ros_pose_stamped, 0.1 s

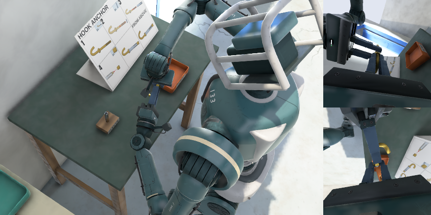R 359 -62 1003, 9 -30 -95, 95 31 -1, 19. L 354 -40 990, 29 -91 28, -6 -31 -95, 9. Base. Camera 7 586 2043, 24 -46 -85, -84 -53 6
right_pose: {position: {x: 0.3586, y: -0.0625, z: 1.0025}, orientation: {x: 0.581, y: 0.798, z: -0.097, w: 0.125}}
right_gripper: {position: 0.0189}
left_pose: {position: {x: 0.3545, y: -0.0398, z: 0.9905}, orientation: {x: -0.136, y: 0.583, z: -0.799, w: 0.061}}
left_gripper: {position: 0.0092}
base: {forward: 0.0000, left: 0.0000, turn_left: 0.000}

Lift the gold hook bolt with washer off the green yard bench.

right_pose: {position: {x: 0.3586, y: -0.0625, z: 1.0035}, orientation: {x: 0.581, y: 0.798, z: -0.097, w: 0.125}}
right_gripper: {position: 0.0339}
left_pose: {position: {x: 0.3544, y: -0.0399, z: 0.9901}, orientation: {x: -0.136, y: 0.584, z: -0.798, w: 0.061}}
left_gripper: {position: 0.0003}
